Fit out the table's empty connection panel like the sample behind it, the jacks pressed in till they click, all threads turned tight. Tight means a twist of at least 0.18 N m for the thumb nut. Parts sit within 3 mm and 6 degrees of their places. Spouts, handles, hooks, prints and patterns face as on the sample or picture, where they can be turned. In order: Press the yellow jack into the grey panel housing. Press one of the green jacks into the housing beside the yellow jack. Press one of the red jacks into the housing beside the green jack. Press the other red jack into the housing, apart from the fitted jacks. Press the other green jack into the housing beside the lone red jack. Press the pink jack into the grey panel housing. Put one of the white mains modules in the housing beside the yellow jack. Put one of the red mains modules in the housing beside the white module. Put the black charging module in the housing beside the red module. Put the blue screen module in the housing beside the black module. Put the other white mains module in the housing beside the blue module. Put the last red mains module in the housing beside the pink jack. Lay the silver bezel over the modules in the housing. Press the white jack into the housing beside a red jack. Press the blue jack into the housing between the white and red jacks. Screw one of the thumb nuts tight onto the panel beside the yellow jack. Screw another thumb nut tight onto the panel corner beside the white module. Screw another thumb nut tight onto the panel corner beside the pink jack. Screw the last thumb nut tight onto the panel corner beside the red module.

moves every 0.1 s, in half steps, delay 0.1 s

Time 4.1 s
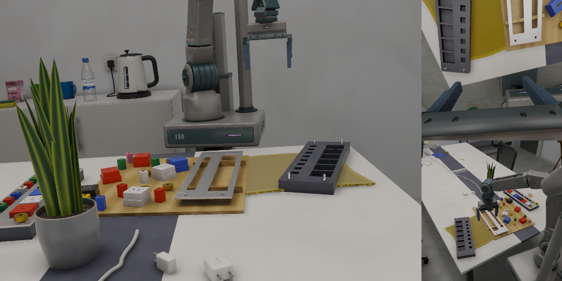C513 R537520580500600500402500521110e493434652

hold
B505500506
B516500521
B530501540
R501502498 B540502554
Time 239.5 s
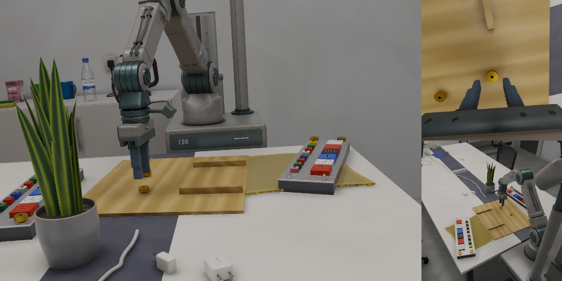C513 R449573508500600500477500403040e466466579

R500518500
R500534500
R500540500
R500532500
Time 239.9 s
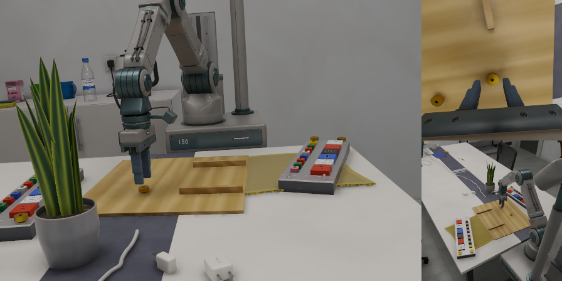C513 R449577508500600500477500403040e466467578

R500524500
R500518500
hold
hold
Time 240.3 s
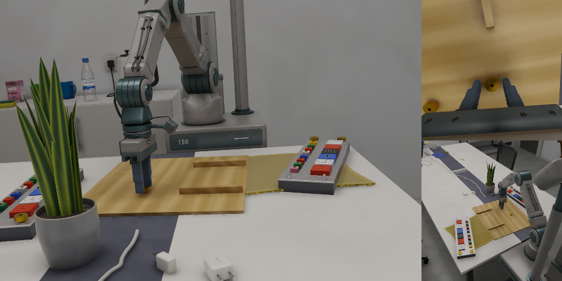C513 R449582508500600500477500403040e466470576

R500500500500500500460
hold
hold
hold
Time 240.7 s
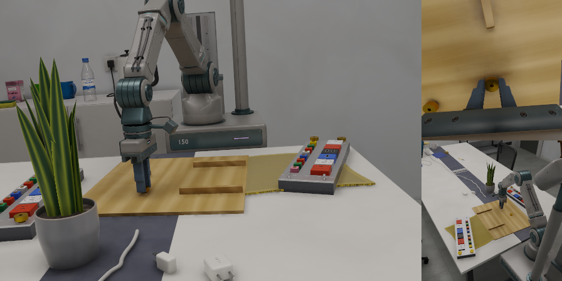C513 R449582508500600500477500403024e466470576

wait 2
R500464500
R506430500500498500500
R534420496500484500500
R567442495500464500500
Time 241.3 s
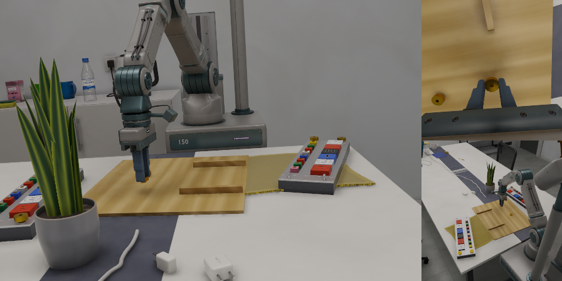C513 R450573508500600500478500402024e466467578

R593468492500446500500
R602484494500434500500
R606496492500428500500
R607500490500426500500
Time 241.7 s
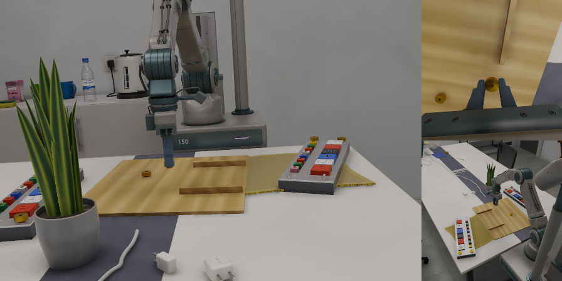C513 R469567506500600500518500402024e472462581

R607500490500426500500
R605500491500426500500
R606500492500426500500e534510486
R604500493500428500500e535514486
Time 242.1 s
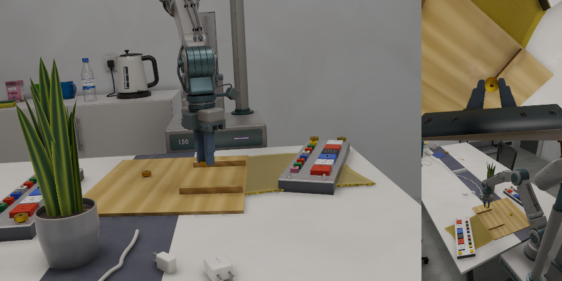C513 R490567504499600500565500424024e477463579

R606500492499428498500e532518482
R605502491499426498500
R604502491500426500500
R604506493500428500500
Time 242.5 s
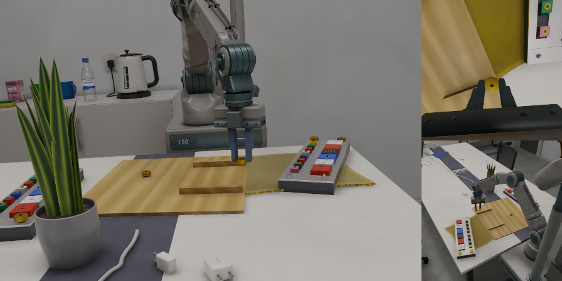C513 R512567503500600500594500467024e484467576

R600508492500430500500
R590508493500434500500
R571508494500448500500
R551506496499464498500
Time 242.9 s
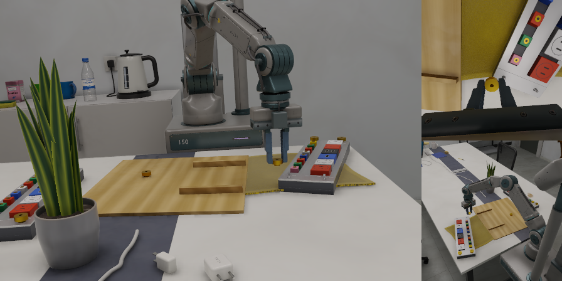C513 R531569501499600500599501514024e491473571

R526504497499482498500
hold
hold
hold
R500506500
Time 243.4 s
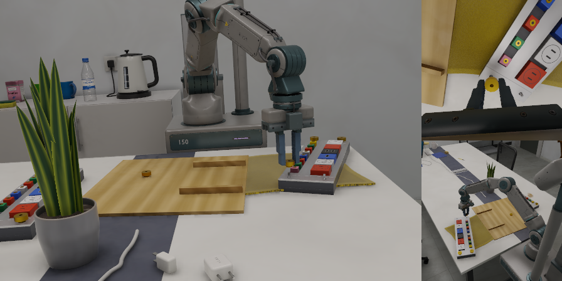C513 R536570501500600500597500526024e494476569

R499514498
R499518498
R499514498
R500512500
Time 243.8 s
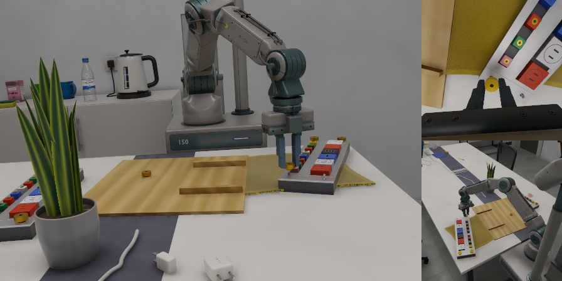C513 R536572500500600500597500525024e494478569

R500510500
R500510500
R500512500
R500514500
